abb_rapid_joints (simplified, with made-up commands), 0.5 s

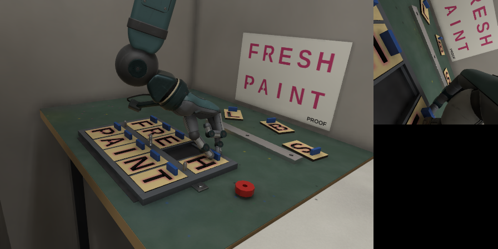R joints 70 87 109 -67 -35, 200 -416 30, -22 -40 -89, 72 -68 13, 2, tips 15 35 123, 16 58 125, 7 45 63. Torso joints 914. Base. Camera -320 -415 285, 93 11 -36, 14 -99 5
MoveAbsJ [70.5,87.0,108.7,-66.6,-34.8], v10, fine, tool0;
g_MoveTo 1.8;
Set_thumb [14.6,34.8,123.2];
Set_index [16.3,58.0,125.2];
Set_middle [6.8,45.1,62.9];
Set_torso [914.0];
Set_base [0.0,0.0,0.0];

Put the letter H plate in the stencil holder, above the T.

MoveAbsJ [70.5,84.5,111.4,-66.7,-34.8], v30, fine, tool0;
g_MoveTo 5.7;
Set_thumb [15.6,31.8,124.0];
Set_index [15.3,62.0,125.2];
Set_middle [6.8,43.1,66.9];
